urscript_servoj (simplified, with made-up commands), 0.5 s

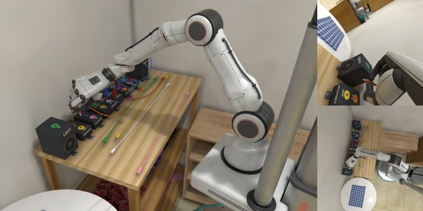R joints -3 31 95 -83 -64 52, 721 244 981, 44 32 -84, -3 94 34, 0, tips 25 54 154, 26 79 156, 9 64 89, -14 61 79, -31 60 72. Torso joints 503. Base. Camera -112 773 1620, 50 -67 -55, -80 -60 1
servoj([-0.0583, 0.5417, 1.6644, -1.4454, -1.1114, 0.9007])
rq_move(255)
set_thumb([0.025, 0.054, 0.154])
set_index([0.026, 0.079, 0.156])
set_middle([0.009, 0.064, 0.089])
set_ring([-0.014, 0.061, 0.079])
set_little([-0.031, 0.060, 0.072])
set_torso([0.503])
set_base([0.000, 0.000, 0.0000])

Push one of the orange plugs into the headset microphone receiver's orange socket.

servoj([0.0058, 0.7258, 1.5149, -1.2829, -1.3749, 0.3280])
set_thumb([0.027, 0.071, 0.144])
set_index([0.030, 0.061, 0.146])
set_middle([0.009, 0.064, 0.090])
set_ring([-0.014, 0.062, 0.079])
set_little([-0.031, 0.060, 0.073])
set_base([0.000, 0.000, -0.0002])
